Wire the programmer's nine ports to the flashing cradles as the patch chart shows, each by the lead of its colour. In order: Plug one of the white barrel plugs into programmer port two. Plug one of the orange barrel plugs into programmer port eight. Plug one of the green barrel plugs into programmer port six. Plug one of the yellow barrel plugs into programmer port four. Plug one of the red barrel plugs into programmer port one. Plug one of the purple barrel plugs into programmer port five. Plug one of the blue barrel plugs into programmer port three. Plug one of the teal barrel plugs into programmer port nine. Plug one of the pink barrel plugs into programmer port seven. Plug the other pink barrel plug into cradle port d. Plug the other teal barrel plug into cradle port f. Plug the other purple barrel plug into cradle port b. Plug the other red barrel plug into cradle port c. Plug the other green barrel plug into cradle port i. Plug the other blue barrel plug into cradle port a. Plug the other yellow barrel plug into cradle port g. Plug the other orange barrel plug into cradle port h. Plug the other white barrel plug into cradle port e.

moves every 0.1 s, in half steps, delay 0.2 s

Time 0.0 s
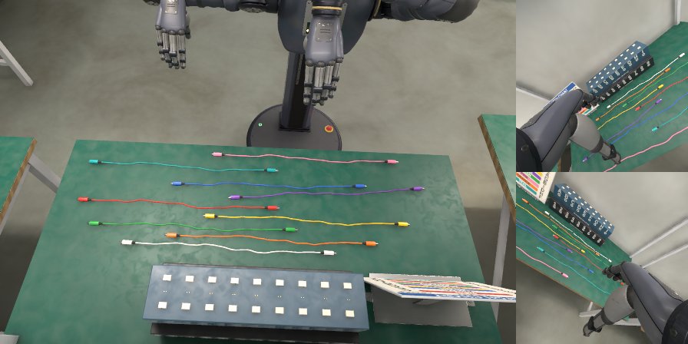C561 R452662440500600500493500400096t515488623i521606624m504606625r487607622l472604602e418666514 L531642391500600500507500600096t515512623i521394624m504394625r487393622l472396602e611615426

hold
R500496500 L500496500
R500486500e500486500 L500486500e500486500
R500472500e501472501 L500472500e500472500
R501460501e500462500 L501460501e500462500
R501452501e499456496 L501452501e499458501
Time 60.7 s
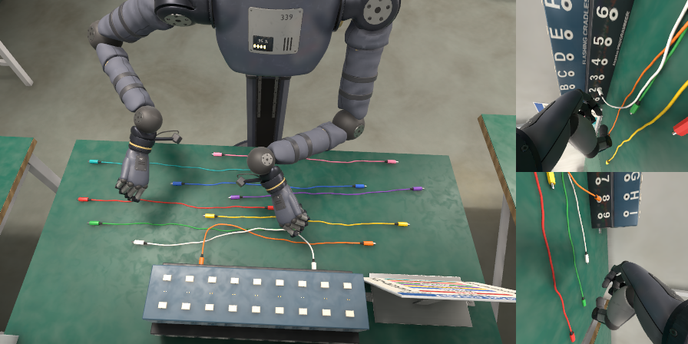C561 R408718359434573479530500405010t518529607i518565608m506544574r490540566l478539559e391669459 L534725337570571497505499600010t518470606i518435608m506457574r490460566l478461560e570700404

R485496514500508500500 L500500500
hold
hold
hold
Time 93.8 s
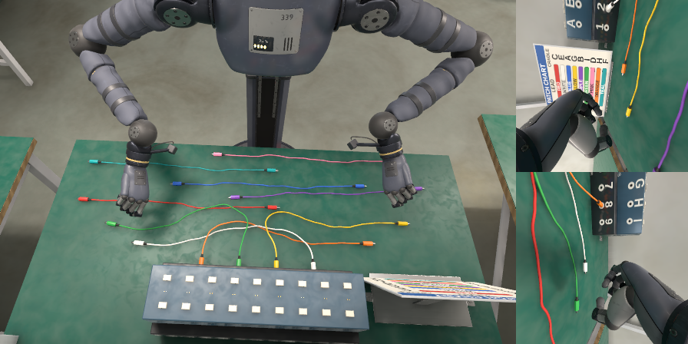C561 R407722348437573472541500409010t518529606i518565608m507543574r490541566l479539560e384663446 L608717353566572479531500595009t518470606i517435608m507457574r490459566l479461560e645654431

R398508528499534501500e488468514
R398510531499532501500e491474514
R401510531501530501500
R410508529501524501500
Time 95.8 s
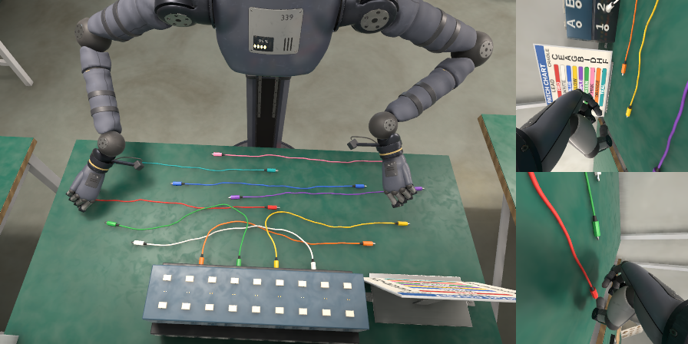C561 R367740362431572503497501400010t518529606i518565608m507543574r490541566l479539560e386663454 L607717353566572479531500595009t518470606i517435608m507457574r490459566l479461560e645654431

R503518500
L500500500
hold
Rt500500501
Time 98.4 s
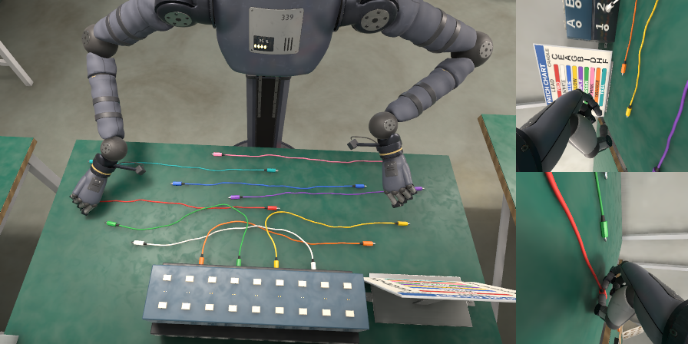C561 R367744361430572501497498400001t517536606i519560607m507544566r491540558l479539553e389668453 L608717353566572479531500595009t518470606i517435608m507457574r490459566l479461560e645654431

R515472502m500501499r500501499l500501499
R531452493t502519488i503482488
R553446487501498501500t502515491i502486491m500501498r500501498l500501499
R576450482501490501500t501510494i501490494m500501498r500501498l500501499
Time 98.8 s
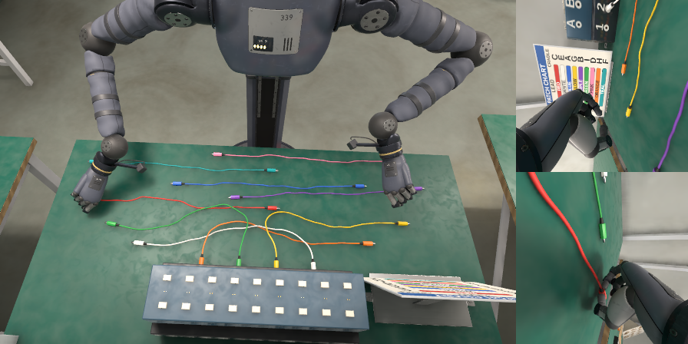C561 R368741362431572502497500400001t518536606i519559607m507544564r490541557l479540552e388666454 L607717353566572479531500595009t518470606i517435608m507457574r490459566l479461560e645654431

R592458478501484501500t501508495i500491495e496500487
R597466476501480501500r500501500e504512483
R599474477501476501500m500500501e511522485
R601480477503474500500e515528481
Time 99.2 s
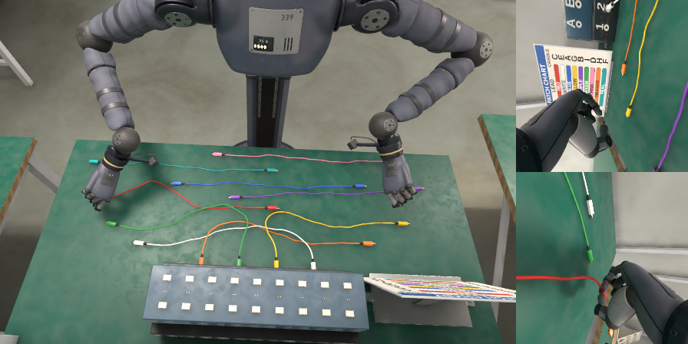C561 R384731358430572498503500400002t517535606i518559607m507545561r490542555l478542550e387664452 L608717353566572479531500595009t518470606i517435608m507457574r490459566l479461560e645654431

R603484476503474500500e518534478
R603486476503474500500e522538474
R604490478501472501500e525538474
R603492476500472500500
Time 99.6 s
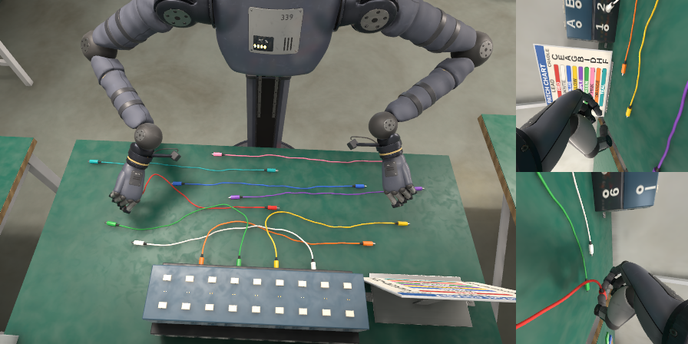C561 R405726353431571486522502402002t517535606i518559607m507545562r490543556l478542550e390670448 L607717353566572479531500595009t518470606i517435608m507457574r490459566l479461560e645654431

R601492477501472499500t502510495i502490495l500500501
R601492477503470500500i502491495
R603494476501468501500i502490495
R603496476501468501500t501509495i501491495
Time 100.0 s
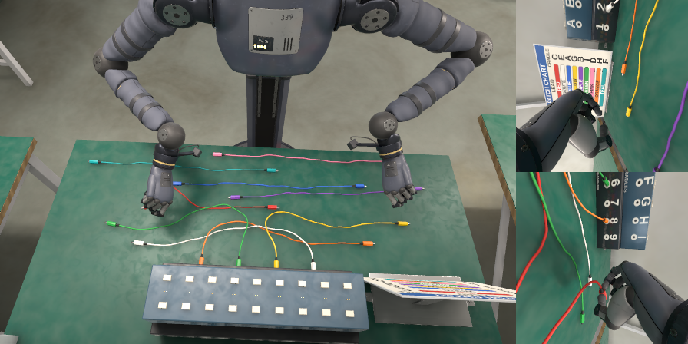C561 R428724348435571473541504409002t517535606i518559607m507545562r490543556l478542550e396679442 L607717353566572479531500595009t518470606i517435608m507457574r490459566l479461560e645654431

R601498477503470500500i501491495
R601498477503470500500t501510494i502490494
R601498477503468500500
R601498477503468500500t501510495i502491495
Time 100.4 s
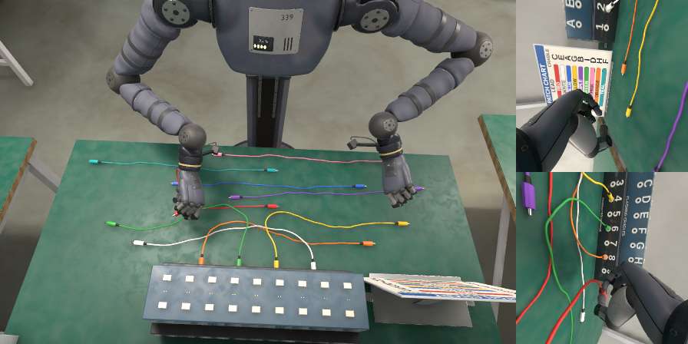C561 R450723342441570460561506421002t517535606i518559607m507545562r490543556l478542551e404687434 L607717353566572479531500595009t518470606i517435608m507457574r490459566l479461560e645654431

R601498477501468499500e538518446
R601498477501470499500t502513493i503488493e541514444
R601500477503470500500t502515492i502486492
R601500477503470500500t503516491i502484490
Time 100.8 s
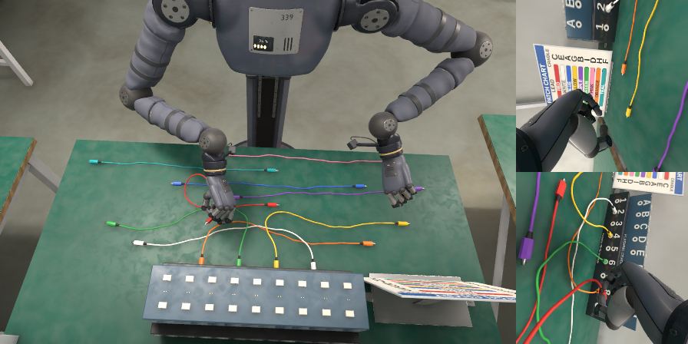C561 R473722337451571449577508437002t517535606i519559607m507545562r490543556l478542551e413692423 L607717353566572479531500595009t518470606i517435608m507457574r490459566l479461560e645654431

R601502477501470501500t503517490i498483488
R601502477501470501500t505519489i500481486
R601502477501472499500t506519487
R601502477501472499500
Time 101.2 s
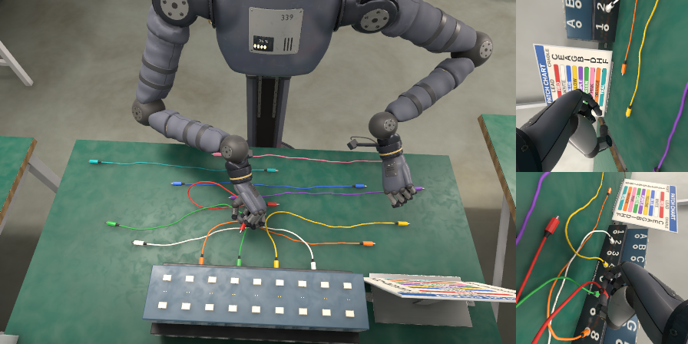C561 R495722332463571440589510456001t515536605i519559608m507545562r490543556l478542551e424695411 L607717353566572479531500595009t518470606i517435608m507457574r490459566l479461560e645654431

R601504477503472500500t505520487
R601504477503474500500
R601504477501476499500
R601504477501478499500
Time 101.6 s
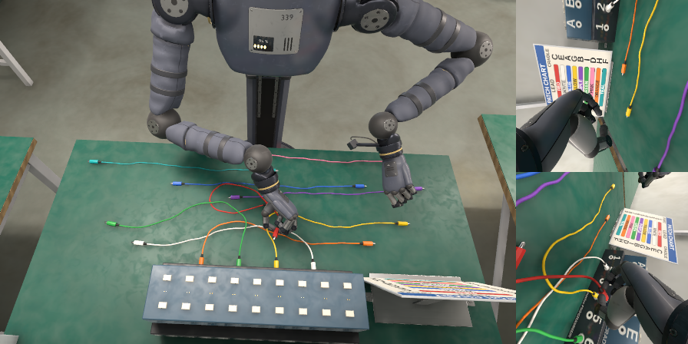C561 R518723327475572435596511475001t517535606i518559608m507545562r490543556l478542551e437694400 L607717353566572479531500595009t518470606i517435608m507457574r490459566l479461560e645654431

R600504479503480500500
R591506481500484500500
R580506484
R560504486501496499500e549478474
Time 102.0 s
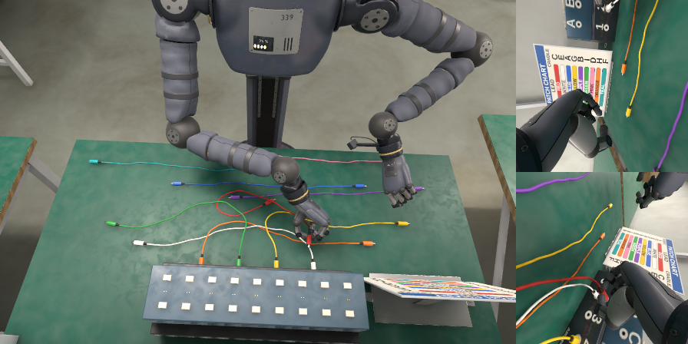C561 R540724322485573433599512491001t517535606i518559608m507545562r490543556l478542551e453691390 L607717353566572479531500595009t518470606i517435608m507457574r490459566l479461560e645654431

R541502492501498499500e528474471
R520502495e511484482
Rt503519488i504482487e503496494
Rt502515491i503486490m500500499r500501499l500500499
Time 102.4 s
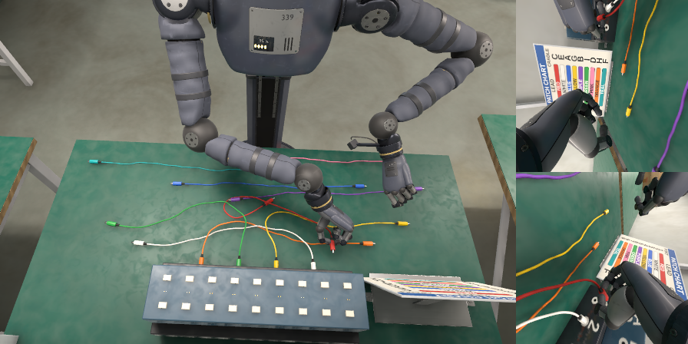C561 R554725319488573432599512496001t517535606i518559608m507545562r490543556l478542551e464686384 L608717353566572479531500595009t518470606i517435608m507457574r490459566l479461560e645654431

Rt501510494i502490493
Rt501508495i501491494
Rl501500500
Rm500500501
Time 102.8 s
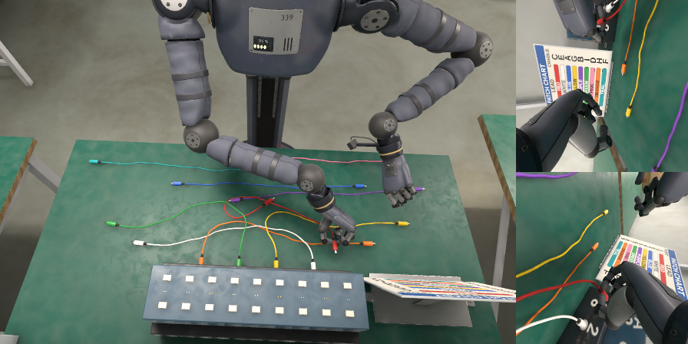C561 R555726319489573432599512496001t517535606i519558608m507545562r490544555l477542550e465686383 L607717353566572479531500595009t518470606i517435608m507457574r490459566l479461560e645654431

hold
R499506499503500500500e499494493
R499514493507500499500e501486486
R499518490513502499500e502482482
R499522490516502499500e507478478
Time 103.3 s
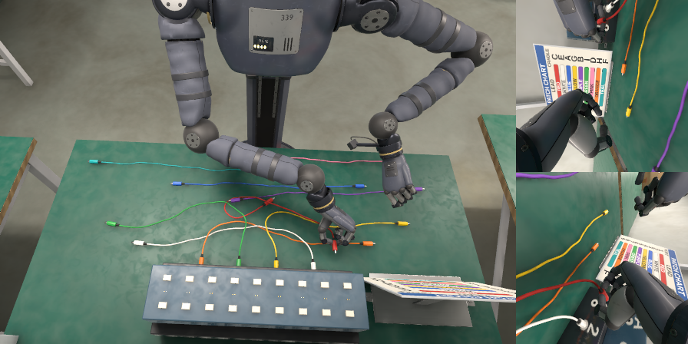C561 R555726319489573433599512496002t517535606i518558607m507545562r490544555l478542550e464685383 L607717353566572479531500595009t518470606i517435608m507457574r490459566l479461560e645654431

R499528484521500499500e510470469
R498534477527500500500e517460465
R497526476521502499500t501510495r500499501l500500501e517466471
R498514480510502499500t502512494i503489493e512476481
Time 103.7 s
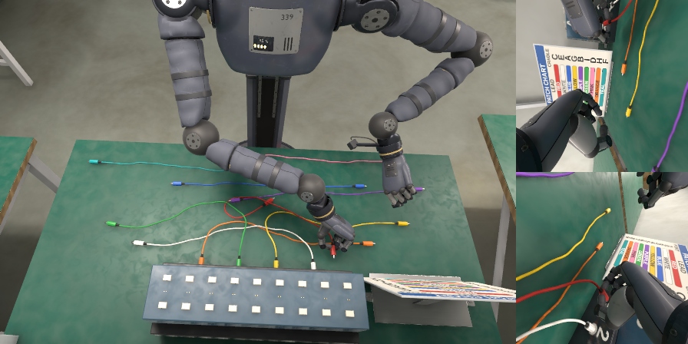C561 R555731317488581442599512496002t517535606i518558607m507545562r490544555l478542550e466680378 L607717353566572479531500595009t518470606i517435608m507457574r490459566l479461560e645654431

R499508487e506484486
R499504487t501509496i501492495e505484487
R498502486t501507497e503486489
R498500486e505486490
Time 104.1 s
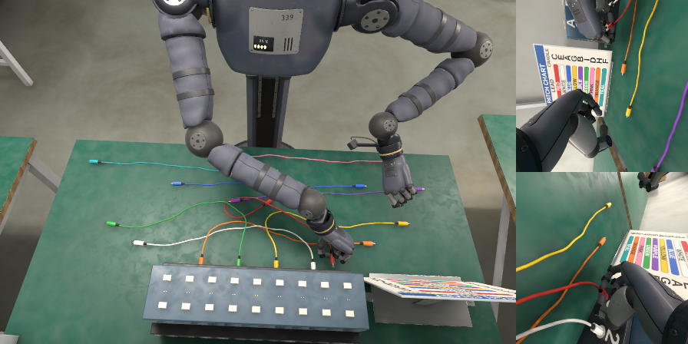C561 R555736313488586450599512497001t517536605i523558607m507545562r490543556l478542551e469675373 L608717353566572479531500595009t518470606i517435608m507457574r490459566l479461560e645654431

R499500487i500491494e505486490
R500498489e505484490
R500498492e503486492
R498498491e502486490
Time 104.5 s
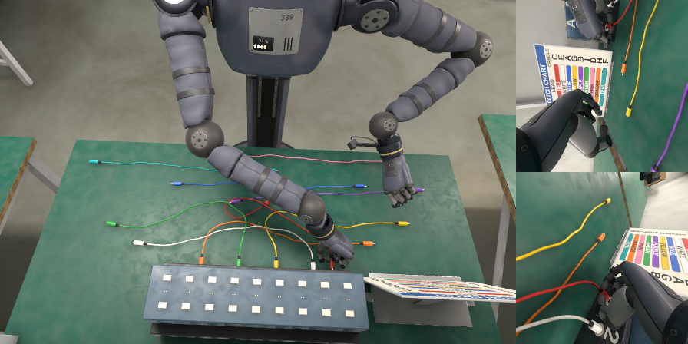C561 R554736310488586450599512497001t517535606i518558607m507545562r490543556l478542551e470671371 L608717353566572479531500595009t518470606i517435608m507457574r490459566l479461560e645654431

R498498491e500488492
R496498490t501510495i502491495e499490493
R496498493489500500500t501512493i502489493e492498497
R496500493477500502500t502514492i503487492e487510507
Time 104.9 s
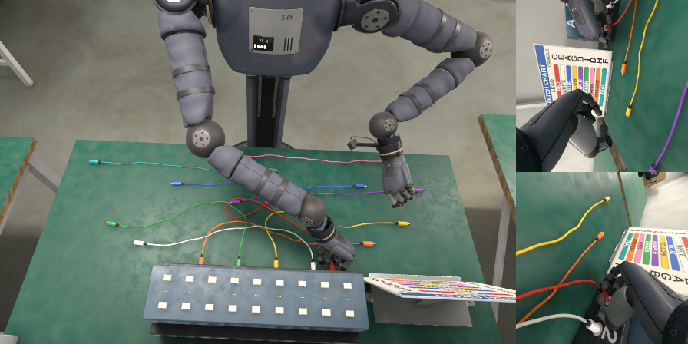C561 R555736309488586450599512497002t517535606i518558607m507545562r490543556l478542551e470669369 L608717353566572479531500595009t518470606i517435608m507457574r490459566l479461560e645654431

R495502494473500503500t501516490i503485490
R496500493473500503500t502518489i504483489
R496498493482500501500t501520487i504481487
hold
